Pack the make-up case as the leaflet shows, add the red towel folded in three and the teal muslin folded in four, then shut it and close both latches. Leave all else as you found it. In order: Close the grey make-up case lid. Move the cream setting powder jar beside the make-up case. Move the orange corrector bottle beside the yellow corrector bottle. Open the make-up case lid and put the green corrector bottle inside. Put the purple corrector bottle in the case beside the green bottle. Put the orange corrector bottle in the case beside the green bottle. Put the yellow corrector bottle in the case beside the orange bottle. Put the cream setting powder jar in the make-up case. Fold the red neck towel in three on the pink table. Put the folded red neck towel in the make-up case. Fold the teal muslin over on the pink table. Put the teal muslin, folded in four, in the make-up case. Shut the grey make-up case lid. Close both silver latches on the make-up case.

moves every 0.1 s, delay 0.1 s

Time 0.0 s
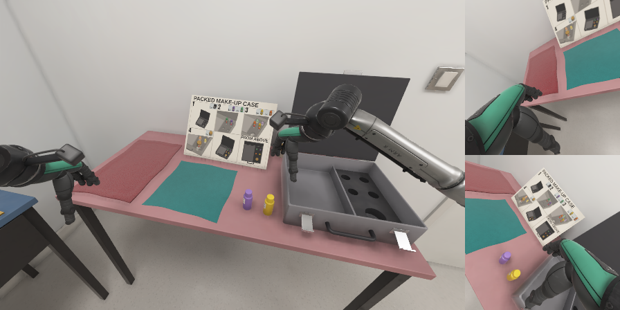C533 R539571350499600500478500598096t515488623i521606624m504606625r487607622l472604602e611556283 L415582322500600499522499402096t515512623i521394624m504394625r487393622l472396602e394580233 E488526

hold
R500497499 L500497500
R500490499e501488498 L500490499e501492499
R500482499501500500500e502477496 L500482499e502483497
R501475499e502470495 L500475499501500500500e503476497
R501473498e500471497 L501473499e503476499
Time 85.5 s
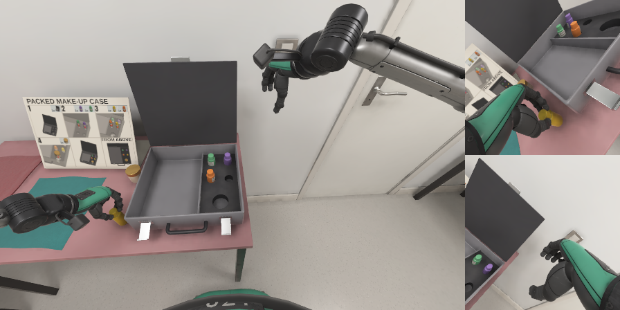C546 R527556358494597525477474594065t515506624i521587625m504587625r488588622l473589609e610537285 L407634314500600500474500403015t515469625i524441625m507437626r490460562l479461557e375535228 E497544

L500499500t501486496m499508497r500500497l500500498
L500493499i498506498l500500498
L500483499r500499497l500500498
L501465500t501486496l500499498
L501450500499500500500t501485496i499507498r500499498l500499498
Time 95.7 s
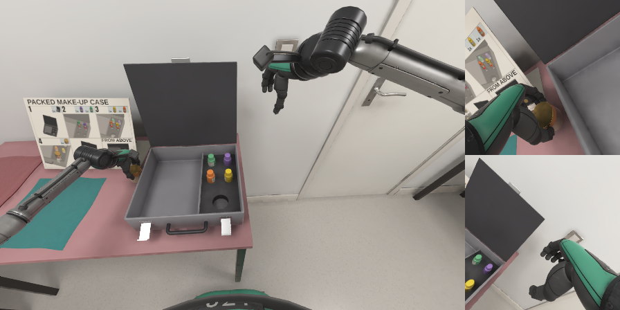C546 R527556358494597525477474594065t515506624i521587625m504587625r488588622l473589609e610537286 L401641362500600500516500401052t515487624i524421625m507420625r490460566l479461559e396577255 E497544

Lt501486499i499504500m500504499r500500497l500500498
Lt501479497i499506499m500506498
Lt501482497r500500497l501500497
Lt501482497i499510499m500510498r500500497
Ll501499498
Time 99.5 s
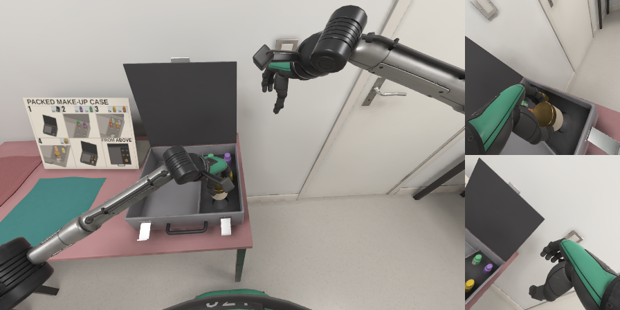C546 R527556358494597525477474594065t515506624i521587625m504587625r488588622l473589609e610537285 L492620330500600500453500412049t515485624i524422626m506421625r490458556l478459551e410586262 E497544

L500520500
L500507499
hold
hold
hold
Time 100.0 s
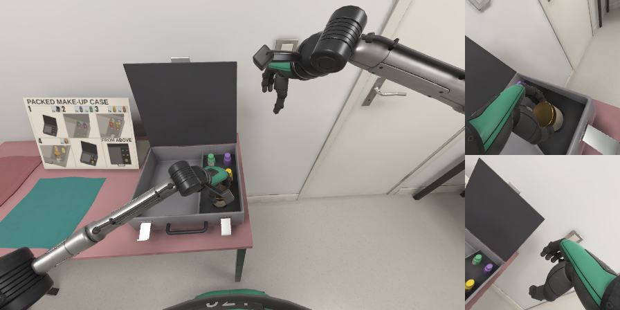C546 R527556358494597525477474594065t515506624i521587625m504587625r488588622l473589609e610537285 L492629330500600500452500412049t515485624i524422626m506421625r490458556l478459551e411588259 E497544

L499501501
L499504501499500500500
L500506500
L500505500499500500500
L500505500
L500505500
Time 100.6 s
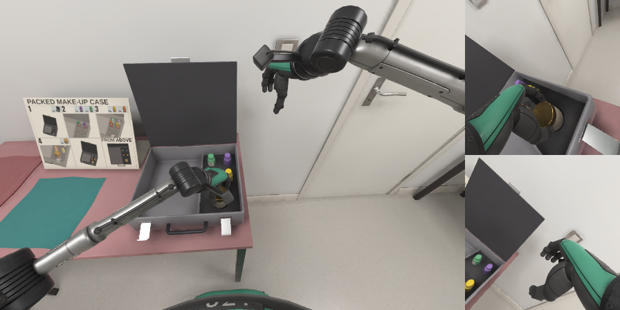C546 R527556358494597525477474594065t515506624i521587625m504587625r488588622l473589609e610537285 L491632330500600498453499412049t515485624i524422626m506421625r490458556l478459551e411588259 E497544

L500505499
L500507500
L500507501
L500505500
L500505499
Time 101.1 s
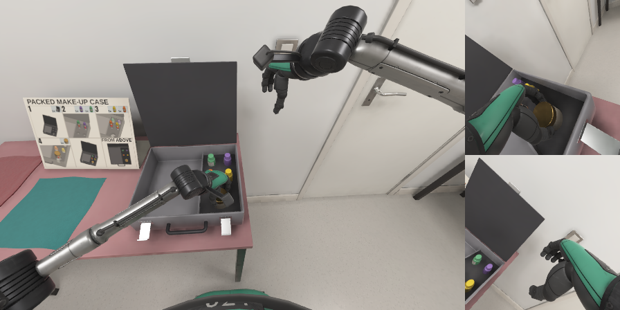C546 R527556358494597525477474594065t515506624i521587625m504587625r488588622l473589609e610537285 L492635330500600498453499412049t515485624i524422626m506421625r490458556l478459551e411589258 E497544

L500505500
L500505500
L500505500
L500505500
L500505500
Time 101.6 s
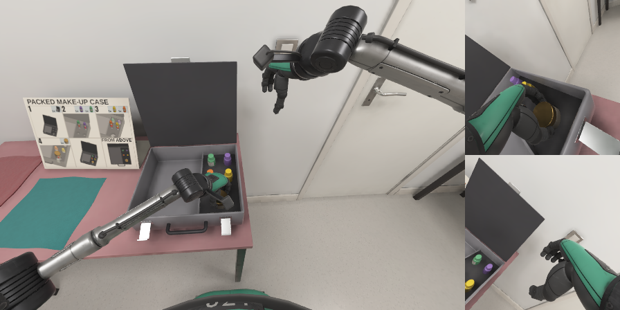C546 R527556358494597525477474594065t515506624i521587625m504587625r488588622l473589609e610537285 L492638330500600498453499412049t515485624i524422626m506421625r490458556l478459551e412590258 E497544

L500505500
L500504500
L500499500
hold
hold
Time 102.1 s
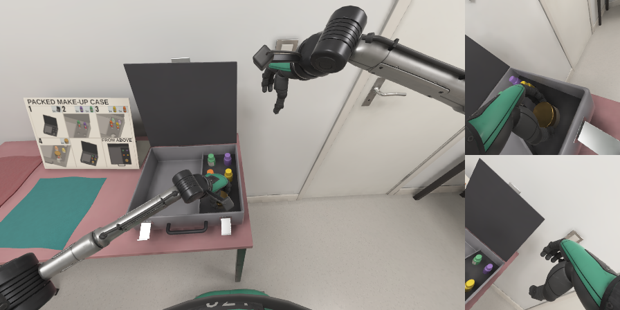C546 R527556358494597525477474594065t515506624i521587625m504587625r488588622l473589609e610537286 L492639330500600498452499412049t515486624i524423626m506421625r490458556l478459551e412590258 E497544

hold
hold
hold
Rt500505500i500495500m500496500r500496500l500497500 Lt501488499i500505499m499505499
Rt500506500m500495500r500495500l500497500 L500499500t500498500i500501500m500501500
Ri500495500m500495500r500495500l500498500 Lt500501500i500499500m500499500
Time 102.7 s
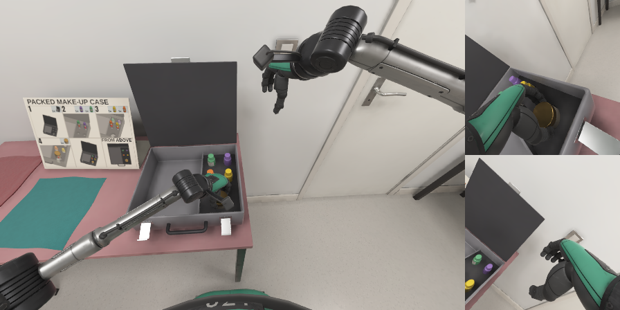C546 R527556358494597525477474594064t515507624i521586625m504586625r488587622l473588610e610537286 L492639330500600498452499412049t515486624i524423626m506421625r490458556l478459551e412590258 E497544

Rt500501500i500499500m500499500r500495500l499499499 Lt500501500i500498500m501498500
Rt500508500i500496500m500498500l499499498 L500497500t500502500i500498500m500498500
Rt500502500i500498500m500498500r500498500l499505498 L500492500t500502500i500497500m500497500
Rt500505500i500497500l500501498 L500474500t500506500i500492500m500493500r500501502l500501501
R498502500t500499500i501500500l500500499 L499455500t500510500i500489500m500490500r500501503l500501503
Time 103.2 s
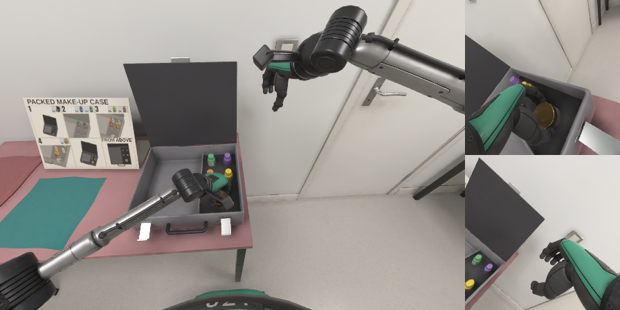C546 R527556358494597525477474594050t515516624i521579625m504581625r488580622l473582610e610537286 L492637330500600498452499412055t515489624i524420626m506419626r490458556l478459551e412590258 E497544

R489515499496501501500m500499500 L497445500t500508500r500502507l501503504
R479530498492502502500 L493445502500499500500r500501506l501501505
R474537498491502502500 L480453508499495499500
R473538498491502502500i499500500 L467462514499492498500r500500502l501500503
R473538498491502503500 L457472518499489497500r500500502l500500502
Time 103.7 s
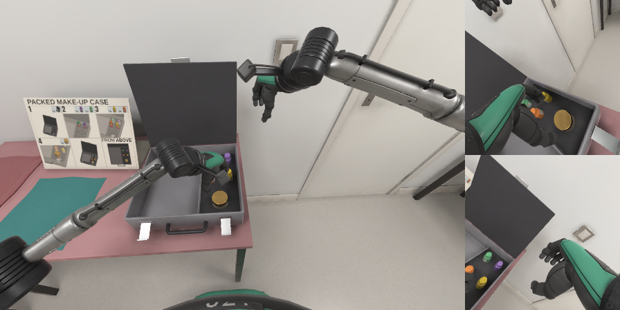C546 R520567357493598516479482596050t515515624i522579625m504579625r488580622l473582609e605541290 L488612332501600499455499410074t515498624i524409626m506409625r490460563l478461557e408584263 E497544

R473538497491502503500e481512512 L452478520499488497500r500500502
R474538497491501502500 L450481521499488497500r500500502l500500502
R476535498491501502500 L451481521499488497500e480483493
R484522498 L451481521499487497500
L450481521500487497500
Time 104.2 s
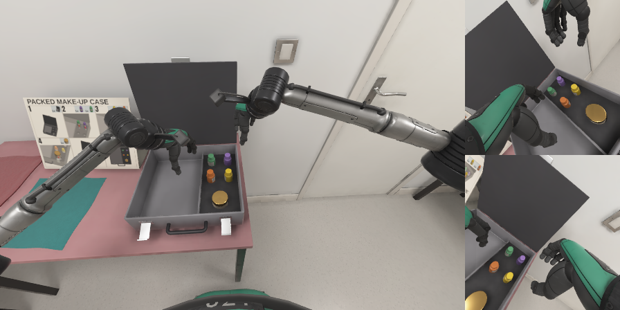C546 R506587356489599499482499598050t515515624i521579625m504579625r488580622l473582609e594548296 L463599342507600498475500403074t515498624i524409626m506409625r490460566l478461559e398576260 E497544

L451481520500487497500
L455482518500488498500
L471488511500493499500
L489496504
hold
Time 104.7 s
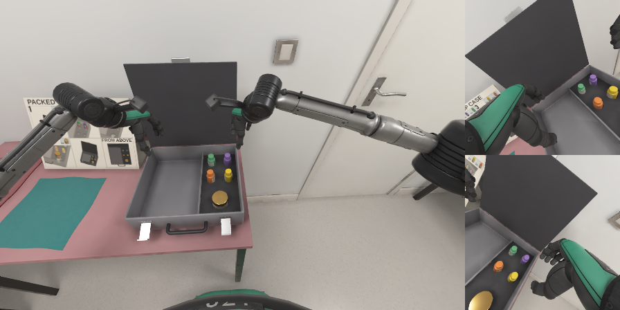C546 R504589355488599498483500599050t515515624i521579625m504579625r488580622l473582609e593549297 L440591351513599499496500400074t515498624i524409626m506409625r490460566l478461560e392570258 E497544

R501500500
hold
hold
hold
L501501500
hold
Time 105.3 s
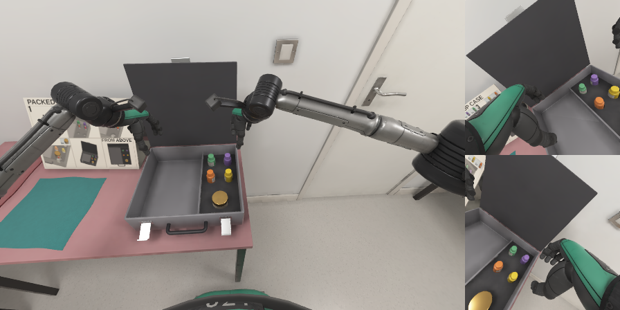C546 R504589355488599498483500599050t515515624i521579625m504579625r488580622l473582609e593549297 L440591351512599500496500400074t515498624i524409626m506409625r490460566l478461560e392570258 E497544

hold
hold
B500501500
B500503500
B500507500
B500511500
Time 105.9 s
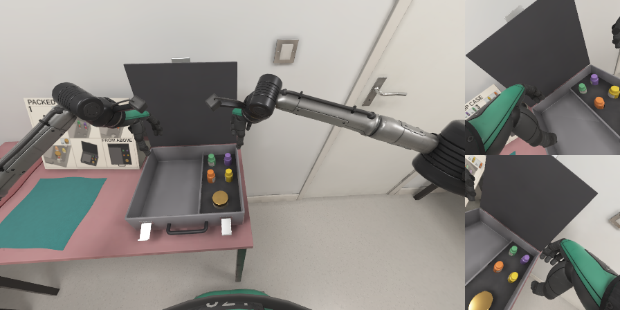C546 R504589355488599498483500599050t515515624i521579625m504579625r488580622l473582609e593549297 L440591352512599500495500400074t515498624i524409626m506409625r490460566l478461560e392570258 E497544

B499515500
B499519500
B499523500
B500526500
B499529500
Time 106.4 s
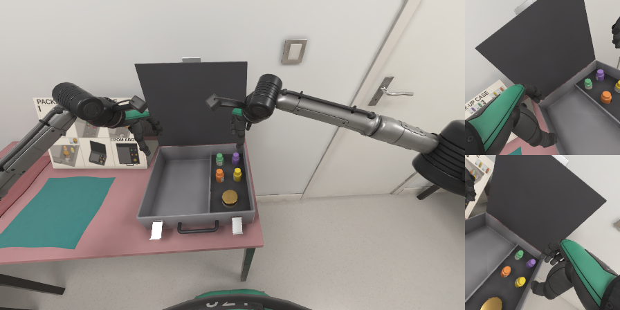C546 R504589355488599498483500599050t515515624i521579625m504579625r488580622l473582609e594549297 L440591352512599500495500400074t515498624i524409626m506409625r490460566l478461560e393570258 E497544

B499533500
B499536500
B499539500
B499542500
B498545500
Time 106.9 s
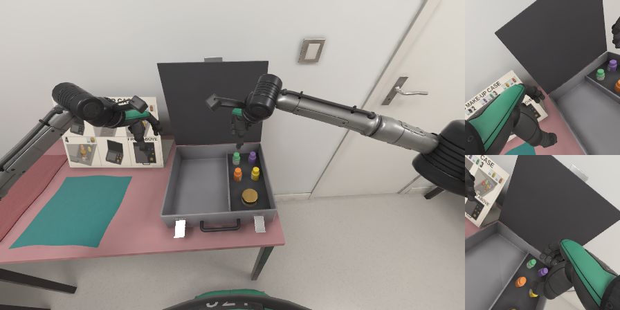C546 R504589355488599498483500599050t515515624i521579625m504579625r488580622l473582609e595549297 L440591352512599500496500400074t515498624i524409626m506409625r490460566l478461560e394570258 E497544

B498548500
B498550499
B499552499
B499554500
B499557500
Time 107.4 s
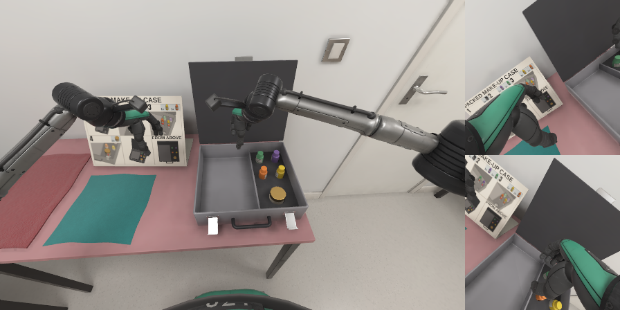C546 R504589355488599498483499598050t515515624i521579625m504579625r488580622l473582609e596549297 L440591352512599500496500400074t515498624i524409626m506409625r490460566l478461560e395570258 E497544

B498558500
B498560500
B498561500
B498562500
B498562500
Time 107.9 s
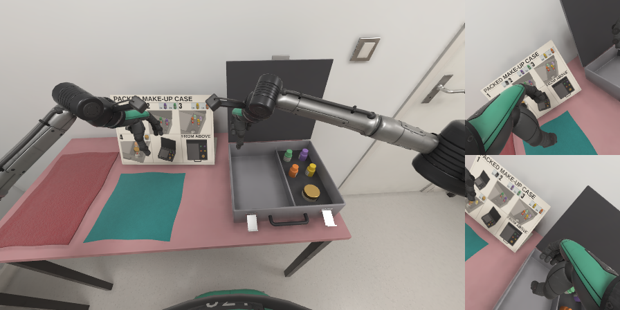C546 R504589355488599498483500598050t515515624i521579625m504579625r488580622l473582609e596549297 L440591352512599500496500400074t515498624i524409626m506409625r490460566l478461560e395570258 E497544

B498563500
B498563500
B498563500
B498563500
B498563499
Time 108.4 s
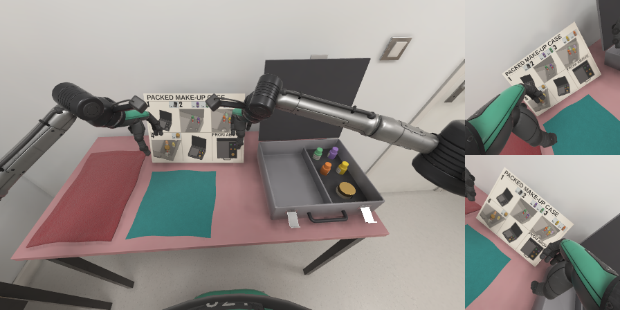C546 R504589355488599498483500598050t515515624i521579625m504579625r488580622l473582609e596549297 L440591352512599500496500400074t515498624i524409626m506409625r490460566l478461560e395570258 E497544

B498563499
B498562500
B498560500
B498558500
B499557500
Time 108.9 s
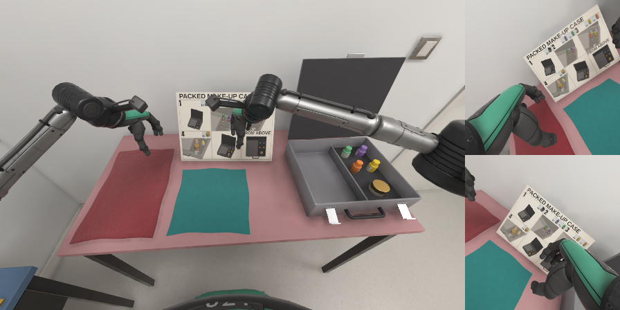C546 R504589355488599498483500598050t515515624i521579625m504579625r488580622l473582609e597549297 L440591352512599500496500400074t515498624i524409626m506409625r490460566l478461560e395570258 E497544

B499556500
B498554500
B498552500
B499549500
B499546500
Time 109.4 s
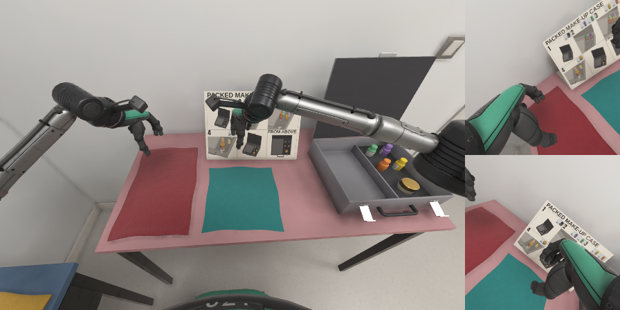C546 R504589355488599498483500598050t515515624i521579625m504579625r488580622l473582609e596549297 L440591352512599500496500400074t515498624i524409626m506409625r490460566l478461560e395570258 E497544

B498543500
B498541500
B499538499
B499535500
B499531500
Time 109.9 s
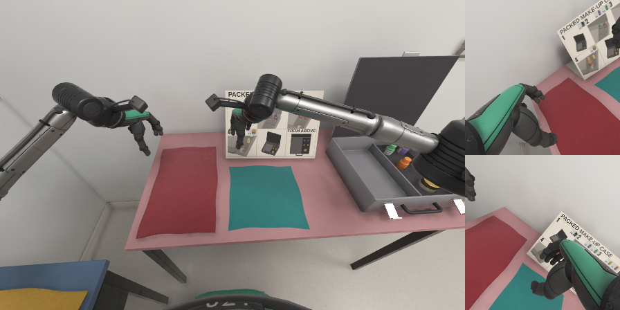C546 R504589355488599498483500598050t515515624i521579625m504579625r488580622l473582609e595549297 L440591352512599500496500400074t515498624i524409626m506409625r490460566l478461560e394570258 E497544

B499528500
B500524500
B500521500
B500517500
B499514500
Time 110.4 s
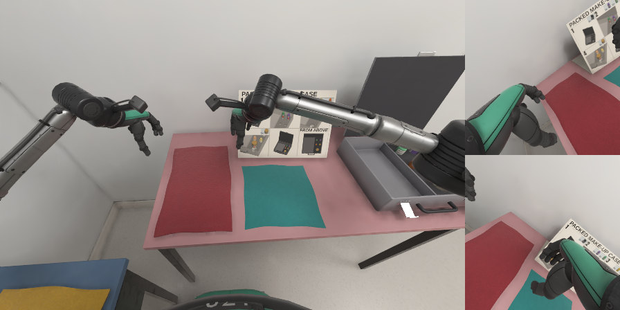C546 R504589355488599498483500599050t515515624i521579625m504579625r488580622l473582609e594549297 L440591352512599500496500400074t515498624i524409626m506409625r490460566l478461560e393570258 E497544

B499509500
B500505500
hold
hold
hold
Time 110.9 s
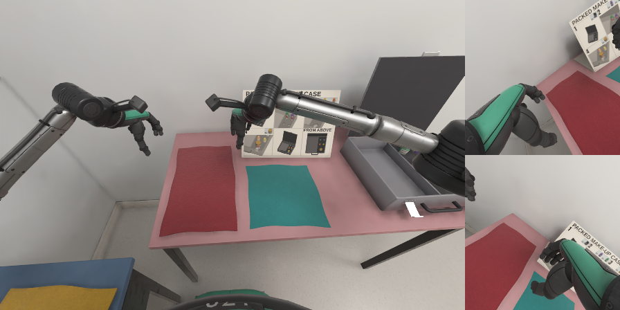C546 R504589355488599498483500599050t515515624i521579625m504579625r488580622l473582609e593549297 L440591352512599500496500400074t515498624i524409626m506409625r490460566l478461560e392570258 E497544

hold
hold
R494519508 L502519509t500496500i500502500m500504500
R490540517 L505539518t500490500i500508500m500509500
R488551522 L507550523t500488500i500510500m500511500
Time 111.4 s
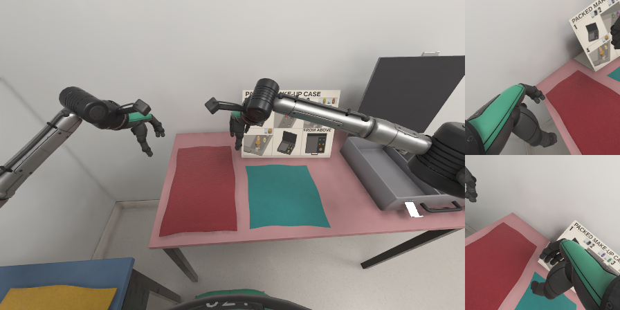C546 R503594358488599498483500599050t515515624i521579625m504579625r488580622l473582609e592550298 L441596354512599499495500400071t515496624i524410626m506411626r490460566l478461560e393571259 E497544

R488550523 L506550524500499500500t500495500i500509500m500505500
R487549521e476517504 L506550523t500496500i500504500m500504500
R487548520e473515504 L506549522t500499500i500501500
R487548521501499500500 L506548521t500492499i499503499m500505499r500500499l501500498
R488549521 L506548522501499500500t500501500i500501500m500501500r501500500l501500500
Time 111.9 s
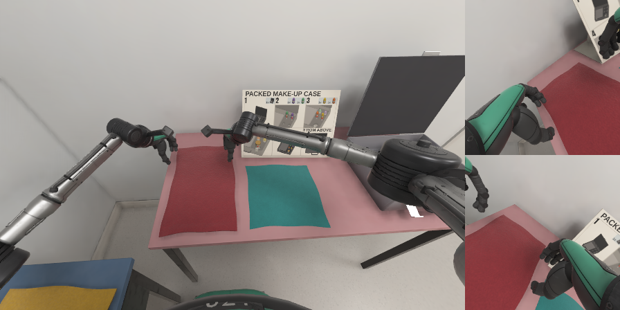C546 R496620369488599497483500598050t515515624i521579625m504579625r488580622l473582609e579560299 L444622366512599499496499400052t515487624i524420626m506420626r490460566l478461560e403579263 E497544

R489549520 L506549521t499500500r500500501
R490547517 L505547518t500502500r500500501l500500501
R493540510 L503539510
R497532504 L501531503
R500522500 L500522500
